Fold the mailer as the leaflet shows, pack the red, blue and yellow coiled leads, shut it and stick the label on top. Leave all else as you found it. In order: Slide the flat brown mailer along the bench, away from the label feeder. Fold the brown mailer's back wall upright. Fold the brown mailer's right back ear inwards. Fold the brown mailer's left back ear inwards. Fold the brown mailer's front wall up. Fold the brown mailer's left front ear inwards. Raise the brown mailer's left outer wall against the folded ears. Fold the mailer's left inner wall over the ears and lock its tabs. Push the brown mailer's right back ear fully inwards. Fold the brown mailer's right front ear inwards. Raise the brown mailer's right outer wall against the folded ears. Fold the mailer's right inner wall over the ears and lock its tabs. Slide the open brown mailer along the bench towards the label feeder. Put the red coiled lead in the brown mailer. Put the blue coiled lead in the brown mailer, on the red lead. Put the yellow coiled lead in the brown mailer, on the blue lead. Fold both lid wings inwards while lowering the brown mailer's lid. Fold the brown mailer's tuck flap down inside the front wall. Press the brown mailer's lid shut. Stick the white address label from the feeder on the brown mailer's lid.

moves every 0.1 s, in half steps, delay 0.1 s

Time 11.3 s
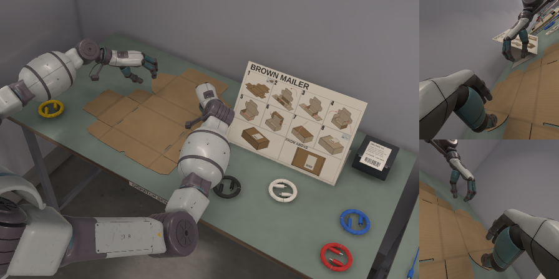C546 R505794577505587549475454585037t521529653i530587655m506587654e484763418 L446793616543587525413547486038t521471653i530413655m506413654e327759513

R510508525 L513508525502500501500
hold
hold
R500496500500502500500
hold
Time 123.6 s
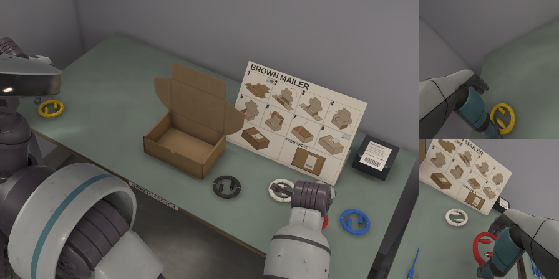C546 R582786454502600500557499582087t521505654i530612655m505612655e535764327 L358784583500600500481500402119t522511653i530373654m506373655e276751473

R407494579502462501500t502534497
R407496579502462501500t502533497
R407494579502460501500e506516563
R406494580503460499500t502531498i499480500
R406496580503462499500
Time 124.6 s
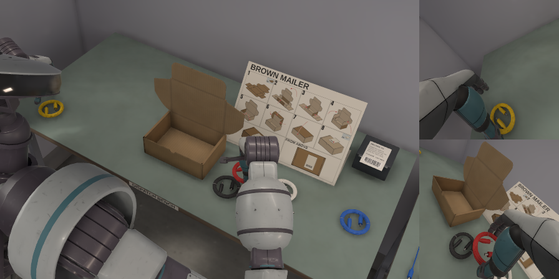C546 R535783494504600503495497600086t522505653i530612655m506612654e539770359 L358784583500600500481500402119t522511653i530373654m506373655e276751473

R408496577501462498500e484512594
R407494579500462500500e481510599
R407494579500462500500t501531498i499480500m501490500e479506600
R407494579502462501500
R407494579503464499500t501532497i499479499m501489499
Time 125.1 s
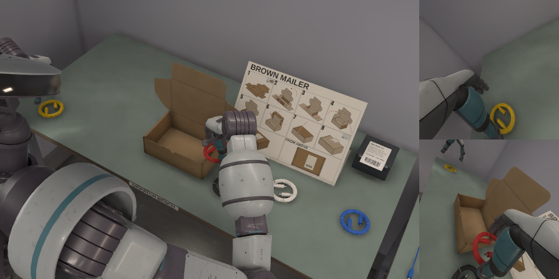C546 R512782513504600504462498593086t522505654i530612655m506612655e535772383 L358784583500600500481500402119t522511653i530373654m506373655e276751473

R406498576501464498500
R404502575501468498500
R404508572503472499500
R423510556502480501500t501528499i499482500m501491499
R459506529t501525499i499484500m501492499
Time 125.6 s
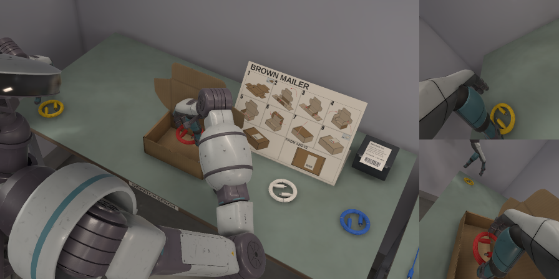C546 R488783532504600506438498579086t521505653i530611655m506612654e528771407 L358784583500600500481500402119t522511653i530373654m506373655e276751473

Rt501523499i499486500m501493499
R502500497502500501500t501522500
Rt501521500i499487500m500493500
R500506500t501520500
R499540502t501524500i499485501
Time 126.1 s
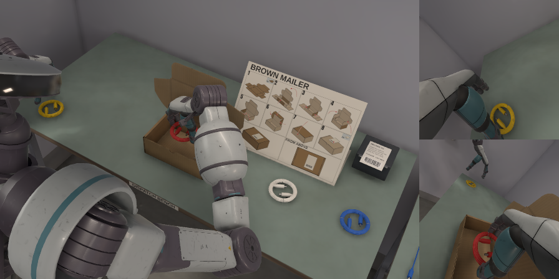C546 R486784534503600506436497577087t521504653i530612654m505612654e525771411 L358784582500600500481500402119t522511653i530373654m506373655e276751473

R502578501500502500500t501526499i500484500m501492499
R503596499t501527499i500483500
R503586499t501531498i499479500m501490499
R500568500
R500552500
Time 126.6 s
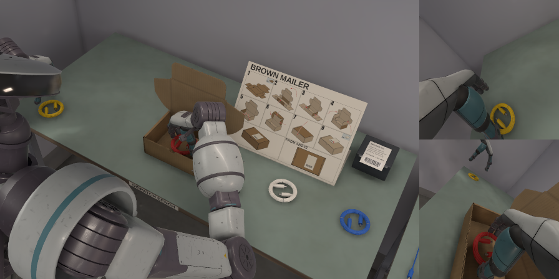C546 R486802534503600506437497578086t521505653i530612655m506612654e522775407 L358784583500600500481500402119t522511653i530373654m506373655e276751473

R500528500t502531498
R500510500
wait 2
R500498500t501516500i500490500m500495500
R500494500t499500500i500499500m500499500
R500490500t500499500i500501500m500501500
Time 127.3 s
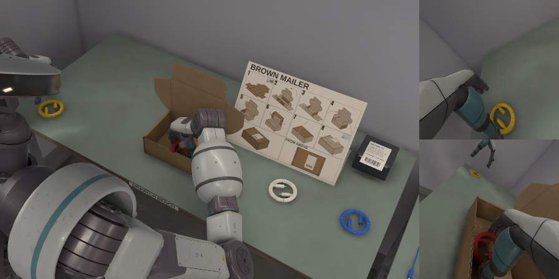C546 R486807534503600506437497578087t522505653i530612655m505612654e521777405 L358784583500600500481500402119t522511653i530373654m506373655e276751473

R500484500
R500462500t500501500i500501500m500501500
R500432500t500500501i500501500m500501500
R500406500t500496500i500505500m500505500
R503402495t500491500i500509500m500509500
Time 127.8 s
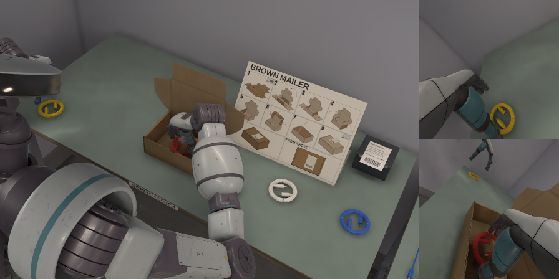C546 R486799534503600507437497578091t521502653i530614655m505614654e522775406 L358784583500600500481500402119t522511653i530373654m506373655e276751473

R526422476498504499500t500489499i500507501m500510500e524482499
R553450453497508501500t500491499i500505500m501508500
R575476431499512502500i500504499
R586486421499514502500
R590496415499514502500m500501500
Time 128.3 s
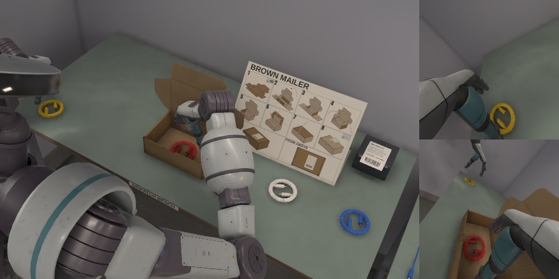C546 R494782526503600506441497580115t521489653i530624655m506626654e530771402 L358784583500600500481500402119t522511653i530373654m506373655e276751473

R591496417497514501500i500501500
R590496419497514501500
R590496422497514501500
R599500432499514502500
R607500444499514502500
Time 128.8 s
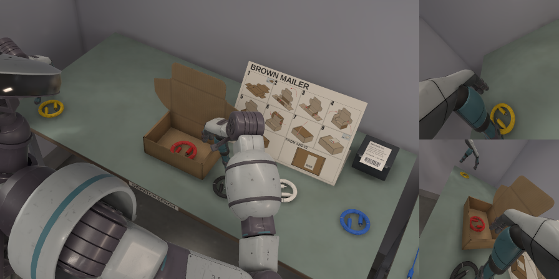C546 R514781508503600505450497587118t521489653i530627654m506627654e540768378 L358784583500600500481500402119t522511653i530373654m506373655e276751473

R614502455497516501500e522478445
R616504461496516502500
R615506463497516501500
R616504461497516501500
R616504461498516499500
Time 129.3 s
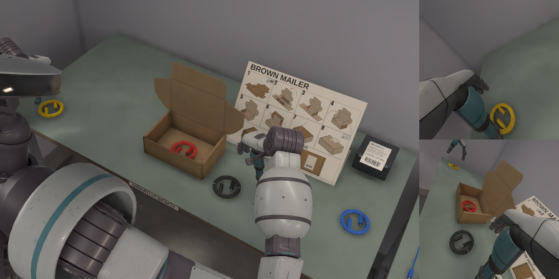C546 R545782494502600503463498593118t521489653i530627654m506627654e545763363 L358784583500600500481500402119t522511653i530373654m506373655e276751473

R616502461499516502500
R614506460499514502500
R615504463498516499500
R615504463498516499500
R615502463498516499500
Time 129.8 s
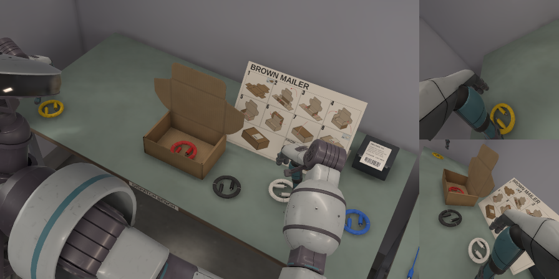C546 R573783484501600502476498597118t521489653i530627654m506627654e550756355 L358784583500600500481500402119t522511653i530373654m506373655e276751473

R617504459497516501500
R616504461497516501500
R616504461500516500500
R615502463500516500500
R614504460498516499500
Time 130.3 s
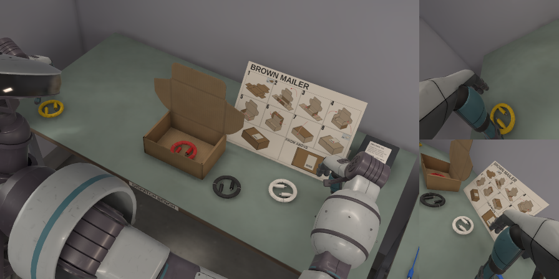C546 R602784474500600501489499599118t521489653i530627654m506627654e554751354 L358784583500600500481500402119t522511653i530373654m506373655e276751473

R606504465498514499500
R571502476498510499500
hold
hold
hold
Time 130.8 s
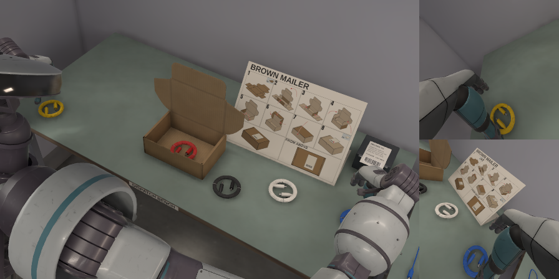C546 R623784467499600500499500600118t521489653i530627654m506627654e556746357 L358784583500600500481500402119t522511653i530373654m506373655e276751473

hold
hold
R506544499
R512582496
R509602496
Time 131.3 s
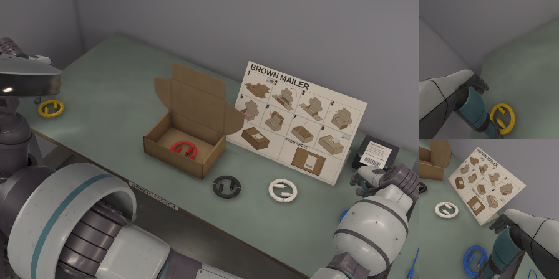C546 R623786467500600500499500600118t521489653i530627654m506627654e556747356 L358784583500600500481500402119t522511653i530373654m506373655e276751473

R508584498
R503572499
R500562500
R500538500
hold
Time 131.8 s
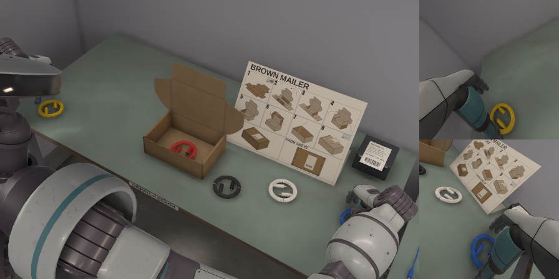C546 R625807466499600500499500600118t521489653i530627654m506627654e552753360 L358784583500600500481500402119t522511653i530373654m506373655e276751473

hold
hold
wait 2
Rt500504501i500497501m500498500
Rt500507501i500493501m500495500
Rt500510500i500490500m500491500
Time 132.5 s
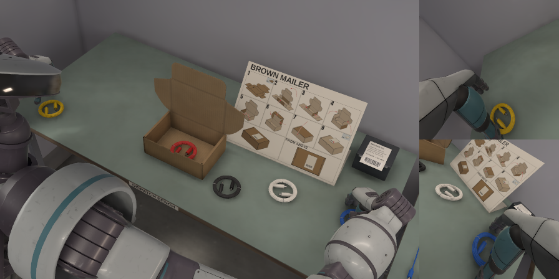C546 R625809466500600500499500600116t521490653i530626654m506627654e552754360 L358784583500600500481500402119t522511653i530373654m506373655e276751473

Rt500511500i500490500m500490500
Rt500510499i500491499m500489500
Rt500504500i500496500m500495500
Ri500501500m500495500
Rt500516501i500492501
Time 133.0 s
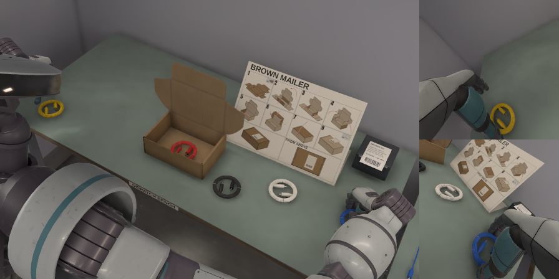C546 R625809466500600500499500600090t521503653i530613655m506614654e552754360 L358784583500600500481500402119t522511653i530373654m506373655e276751473

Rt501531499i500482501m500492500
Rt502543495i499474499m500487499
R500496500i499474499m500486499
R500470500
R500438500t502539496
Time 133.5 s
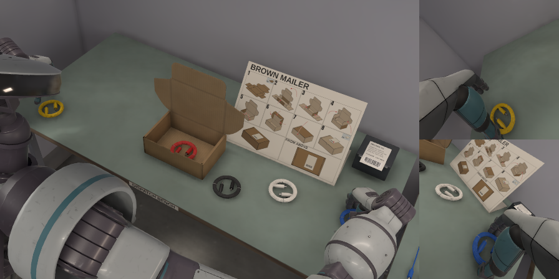C546 R625809466500600500499500600086t521506653i530613655m506614655e552754360 L358784583500600500481500402119t522511653i530373654m506373655e276751473

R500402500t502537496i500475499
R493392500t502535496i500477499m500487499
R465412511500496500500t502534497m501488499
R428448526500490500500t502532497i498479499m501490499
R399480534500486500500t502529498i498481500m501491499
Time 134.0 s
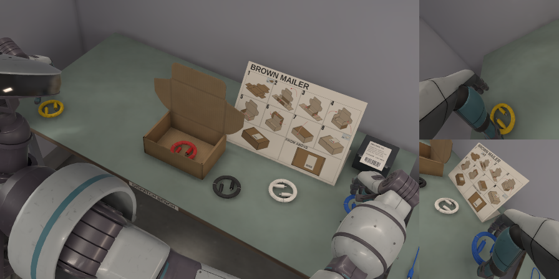C546 R624790467500600500499500600085t521506654i531612655m505612655e555748356 L358784583500600500481500402119t522511653i530373654m506373655e276751473

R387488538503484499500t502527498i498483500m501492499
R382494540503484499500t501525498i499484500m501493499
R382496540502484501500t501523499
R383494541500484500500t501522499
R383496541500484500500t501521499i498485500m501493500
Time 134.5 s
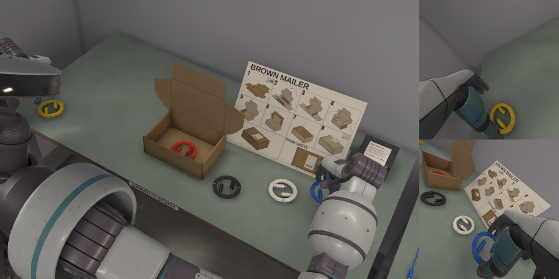C546 R598785475502600501487499599086t521506653i531613655m505613654e552753353 L358784583500600500481500402119t522511653i530373654m506373655e276751473

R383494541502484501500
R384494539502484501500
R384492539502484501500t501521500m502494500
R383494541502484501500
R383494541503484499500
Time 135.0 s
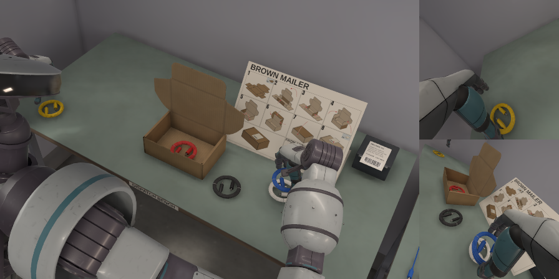C546 R566783486502600502472499596086t521506653i530613655m505612654e549758356 L358784583500600500481500402119t522511653i530373654m506373655e276751473

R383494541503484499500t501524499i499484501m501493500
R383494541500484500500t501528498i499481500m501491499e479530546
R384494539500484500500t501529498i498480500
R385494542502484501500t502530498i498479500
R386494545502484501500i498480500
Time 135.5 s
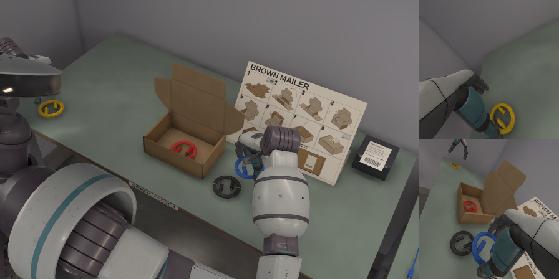C546 R537782496503600503460498591086t521506653i531613655m505612654e544764367 L358784582500600500481500402119t522511653i530373654m506373655e276751473

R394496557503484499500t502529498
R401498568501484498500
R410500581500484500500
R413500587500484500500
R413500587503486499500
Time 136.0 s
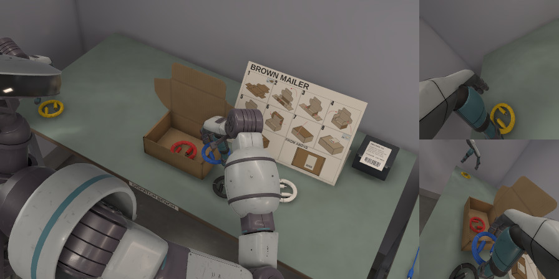C546 R513781509504600504449498586086t521506653i530613655m505612654e538769386 L358784582500600500481500402119t522511653i530373654m506373655e276751473

R411502584503486499500e453510595
R407508579503488499500
R409512571503490499500
R439510545
Rt502528498i498481500
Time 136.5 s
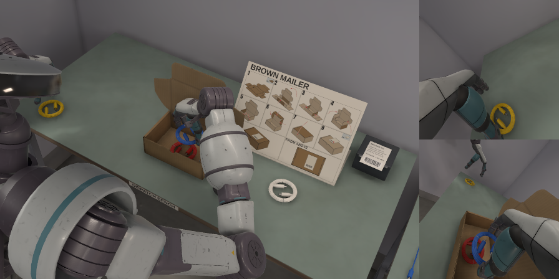C546 R489783532504600506438498578086t521506653i530613655m505612654e527771409 L358784583500600500481500402119t522511653i530373654m506373655e276751473

R501498498502500501500
hold
R501500498
R499520502t501527498m502492500 L499524502
R499556502 L500564504500502500500
